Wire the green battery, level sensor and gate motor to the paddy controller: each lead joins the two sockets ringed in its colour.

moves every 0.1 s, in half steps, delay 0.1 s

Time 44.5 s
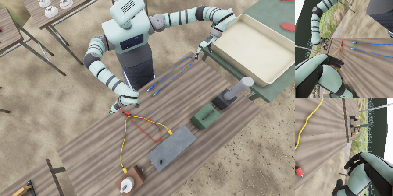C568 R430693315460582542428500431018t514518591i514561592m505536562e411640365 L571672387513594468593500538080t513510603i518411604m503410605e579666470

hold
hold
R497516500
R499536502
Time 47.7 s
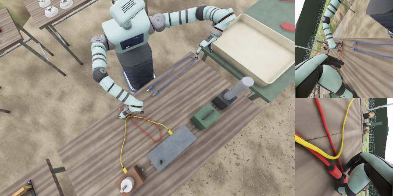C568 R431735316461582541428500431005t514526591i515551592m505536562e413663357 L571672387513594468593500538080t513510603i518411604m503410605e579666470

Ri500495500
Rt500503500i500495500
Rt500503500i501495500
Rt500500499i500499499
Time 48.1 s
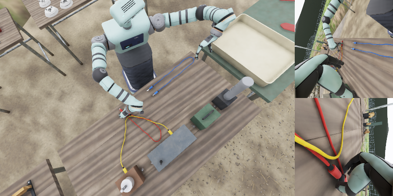C568 R431735316461582541428500431000t514529591i515546592m505536562e413663357 L571672387513594468593500538080t513510603i518411604m503410605e579666470

Rt501504498i501496498m500500499
Rt501507496i501493496m500500497
Rt501506497i501494497
Rt500507497i501493497m500500497
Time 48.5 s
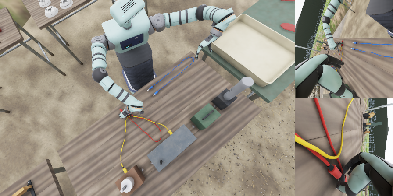C568 R431735316461582541428500431000t515529590i516545592m505536561e413663357 L571672387513594468593500538080t513510603i518411604m503410605e579666470

Rt501506498i501495497m500500497
Ri501494497
Rt501507497m500500497
hold
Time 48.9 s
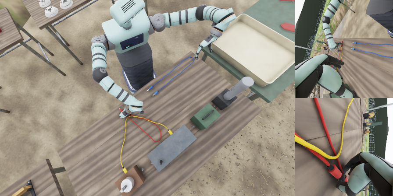C568 R431735316461582541428500431000t515530590i516545592m505536558e413663357 L571672387513594468593500538080t513510603i518411604m503410605e579666470

R497496500m500500497
R497482500
R496468502t501505498i501495498m500500498
R498458503t500503499i500497499m500501499
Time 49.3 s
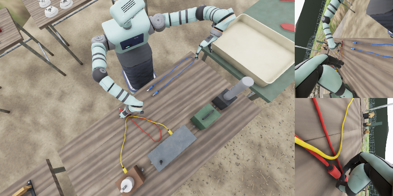C568 R431734316461582541428501431000t515530590i516545592m506536555e412662357 L571672387513594468593500538080t513510603i518411604m503410605e579666470

R498454503m500501500
R497452500500498500500i501496498m500501501
R497454500500494500500m500500502
R499456502500480500500
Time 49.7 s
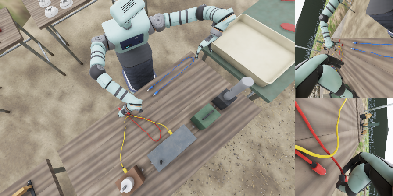C568 R431724316461582541428500430000t514529591i516545592m506537554e411656358 L571672387513594468593500538080t513510603i518411604m503410605e579666470

R497458500500464500500
R497464500498452499500
R497472500500444497500
R497478500500442497500t501504498
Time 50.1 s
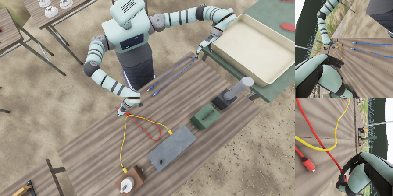C568 R431716315452583529448500414000t514529591i516545592m506537556e404650360 L571672387513594468593500538080t513510603i518411604m503410605e579666470

R497482500500440497500t501505498i501495497m500500499
R496486499500440497500
R496488499500442497500t501506497i501494496m500500498
R494488501501442498500t501507497i501493496
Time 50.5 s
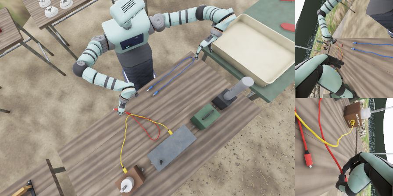C568 R430712314445584505492500400000t515530591i516545592m506537555e389649360 L571672387513594468593500538080t513510603i518411604m503410605e579666470

R493490500501440498500t500506497i500494496m500501498
R493492500500440497500t500507497
R493492500501440496500i500493496
R494494498502440497500t501507497
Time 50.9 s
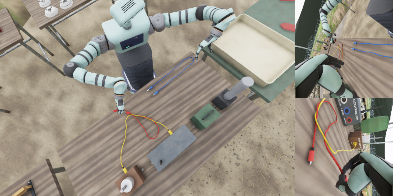C568 R430710313449584483532500405000t515530591i516544592m506538553e372653362 L571672387513594468593500538080t513510603i518411604m503410605e579666470

R494494498501440498500
R493494500501440498500
R491494499504440498500
R492496497504440498500
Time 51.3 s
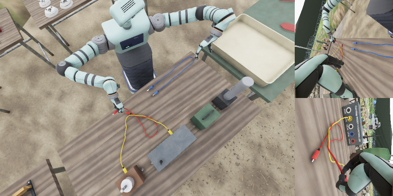C568 R429709312465585461575500434000t515530591i516544592m506538553e358657368 L571672387513594468593500538080t513510603i518411604m503410605e579666470

R492496497504440498500
R492494497504440498500
R492494494504442498500
R492494494503440500500
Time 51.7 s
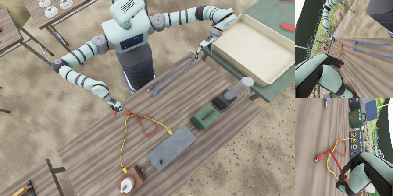C568 R429709311487587452597501475000t515530591i516544592m506538553e349659374 L571672387513594468593500538080t513510603i518411604m503410605e579666470

R492494494501440498500
R493494495501444498500
R497494498500452500500
R498494499500464500500
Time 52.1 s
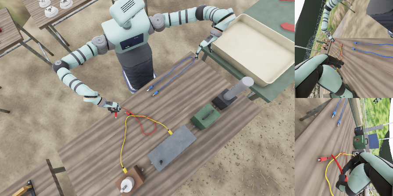C568 R428708309509587452598500519000t515530591i516544592m506538553e349662374 L571672387513594468593500538080t513510603i518411604m503410605e579666470

R497494500500476500500t500506497i501494497
R499496502500488500500t501504498i501496498
Ri501497498m500499501
Rm500499502
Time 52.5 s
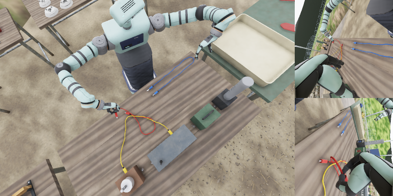C568 R428708309518587455593500538000t515530591i516544592m506538553e350664371 L571672387513594468593500538080t513510603i518411604m503410605e579666470

Rt500504499m500499503
hold
hold
R500496503
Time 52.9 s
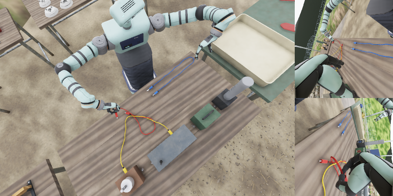C568 R428708309518588455593500538000t515530591i516545592m506537555e350664371 L571672387513594468593500538080t513510603i518411604m503410605e579666470

hold
R502496501
hold
hold
hold
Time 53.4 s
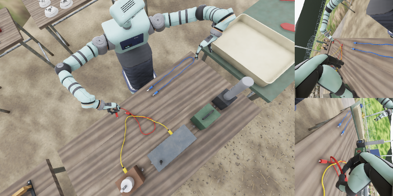C568 R428708308518588455593500538000t515530591i516545592m506537556e351664371 L571672387513594468593500538080t513510603i518411604m503410605e579666470

B503499504
B513494514
B527489528
B540485540
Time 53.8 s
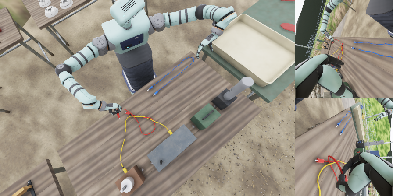C568 R433706305520587455591500541000t515530591i516545592m506537556e353664367 L574671389514594468591500541080t513510603i518411604m503410605e579666470

B548482548
B551480551
B548481550
B542484544
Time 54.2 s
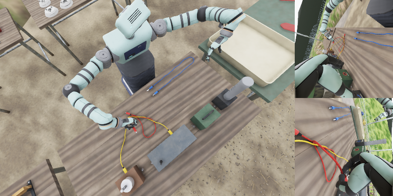C568 R461708281526588460584500554000t515530591i516545592m506537556e371664334 L588672384518594472584500554080t513510603i518411604m503410605e580666467

B532487533
B519492520
hold
hold
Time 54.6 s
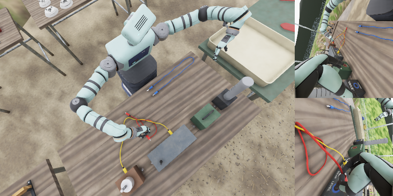C568 R478708272529588462579500561000t515530591i516545592m506537556e386664313 L595672385521594473579500561080t513510603i518411604m503410605e581665468

hold
hold
hold
hold
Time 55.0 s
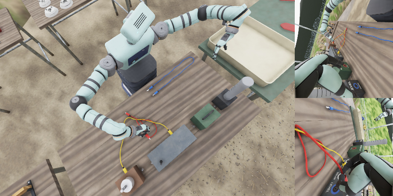C568 R478707273529587461579500561000t515530591i516545592m506537556e387664313 L595672386521594473579500561080t513510603i518411604m503410605e581666468

hold
hold
R497494505
hold
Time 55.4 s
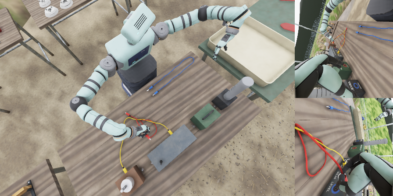C568 R478707273529587461579500561000t515530591i516545592m506537556e387664313 L595672386521594473579500561080t513510603i518411604m503410605e581666468

R500498500
R496502499
R484510499
R479522492
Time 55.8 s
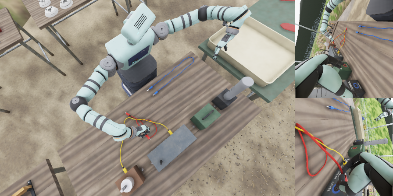C568 R477708272529588462579500561000t515530591i516545592m506537556e387664313 L595672386521594473579500561080t513510603i518411604m503410605e581666467

R484538484
R494550477
R507552473
R514544476
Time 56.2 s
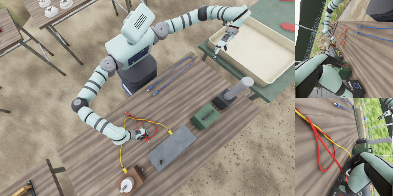C568 R475718268529588462579500561000t515530591i516545592m506537556e386668312 L595672386521594473579500561080t513510603i518411604m503410605e581666467

R513530482
R507516490
R502506497
hold
